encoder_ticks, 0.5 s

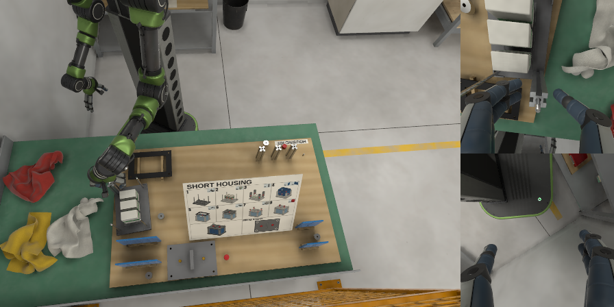R joints 1 -28 84 0 -96 0, 128 -222 677, 0 0 -100, 100 0 0, 126, tips 0 -75 146, 12 74 147, -12 74 147. L joints 12 10 99 36 -91 121, 551 250 963, -1 -1 -100, 59 -81 0, 49, tips 0 34 145, 12 -32 147, -12 -32 147. Torso joints 731. Base. Camera 717 747 2075, -40 -12 -91, -41 91 7
2054,1728,3001,2044,961,2042,126,0,-75,146,12,74,147,-12,74,147,2181,2166,3170,2463,1017,3425,49,0,34,145,12,-32,147,-12,-32,147,731,0,0,2048

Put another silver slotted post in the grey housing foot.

2054,1728,3001,2044,961,2042,126,0,-75,146,12,74,147,-12,74,147,2182,2180,3219,2465,965,3462,51,0,35,146,12,-33,146,-12,-34,147,731,0,0,2048
